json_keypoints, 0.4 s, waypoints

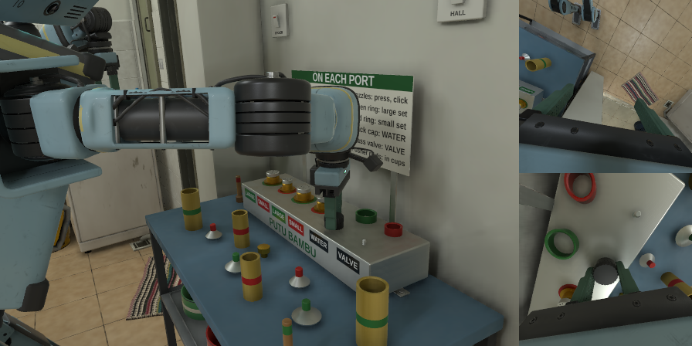R 527 -396 103, 0 0 -100, -90 -43 0, 39. L 362 300 347, 0 1 -100, 0 100 1, 110. Base. Camera -90 -898 463, 61 73 -30, 75 -66 -7
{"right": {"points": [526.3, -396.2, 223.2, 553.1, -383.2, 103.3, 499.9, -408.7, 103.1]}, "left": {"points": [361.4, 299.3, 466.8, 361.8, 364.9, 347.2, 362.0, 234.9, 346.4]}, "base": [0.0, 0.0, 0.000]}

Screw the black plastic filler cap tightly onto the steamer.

{"right": {"points": [527.8, -396.1, 223.2, 560.2, -380.8, 103.0, 494.5, -412.4, 103.4]}, "left": {"points": [362.0, 299.2, 466.4, 362.3, 364.9, 346.8, 362.5, 234.9, 346.0]}, "base": [-0.1, -0.1, 0.000]}
